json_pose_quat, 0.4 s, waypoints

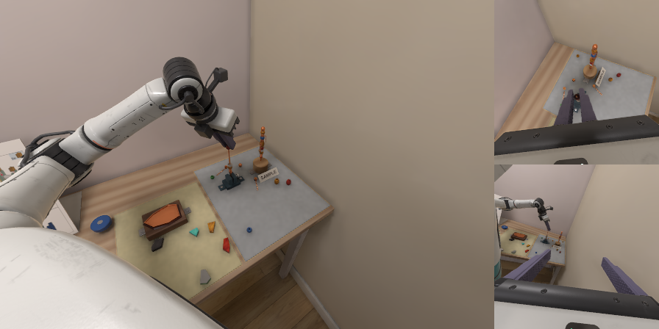R 279 -335 488, 67 66 -34, 74 -62 26, 128. L 524 302 185, 50 1 -86, 3 -100 0, 15. Base. Head 28 43. Camera 144 38 519, 65 34 -68, 46 -89 0
{"right": {"position": [0.279, -0.335, 0.488], "rotation": [0.140, -0.707, -0.415, -0.556], "gripper": 0.128}, "left": {"position": [0.524, 0.302, 0.185], "rotation": [0.004, -0.965, -0.014, -0.261], "gripper": 0.015}, "base": [0.000, 0.000, 0.000], "head": [0.482, 0.744]}

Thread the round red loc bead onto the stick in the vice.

{"right": {"position": [0.278, -0.335, 0.489]}, "left": {"position": [0.524, 0.302, 0.132], "rotation": [0.003, -0.966, -0.008, -0.259], "gripper": 0.011}}
